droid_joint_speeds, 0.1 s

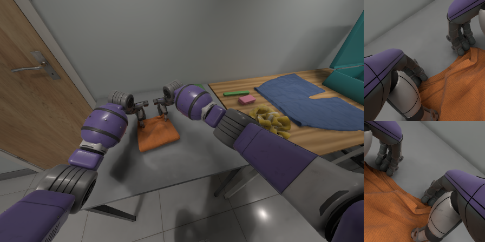R joints 88 6 -55 47 45 -60 17, 672 -10 801, -15 6 -99, 95 30 -12, 51, tips 15 15 124, 21 80 125, 4 82 125, -12 81 122. L joints 73 10 -30 67 20 -74 27, 654 101 801, -12 -10 -99, -99 -3 13, 57, tips 15 -11 124, 21 -83 125, 4 -83 125, -13 -83 122. Torso joints 404. Base. Head -11 47. Camera 173 -16 1284, 67 -14 -73, -20 -98 0

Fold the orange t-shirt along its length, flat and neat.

[0.02, -0.01, -0.01, -0.02, 0.00, -0.05, 0.00, 0.45, 0.000, 0.000, 0.000, -0.002, -0.018, -0.002, 0.000, 0.000, 0.000, -0.001, -0.018, 0.000, -0.03, 0.01, 0.02, 0.04, 0.03, 0.00, 0.00, 0.46, 0.006, -0.042, 0.002, -0.006, 0.025, 0.001, 0.000, 0.016, 0.000, 0.000, 0.028, 0.000, 0.000, 0.000, 0.000, 0.00, 0.00, 0.00]
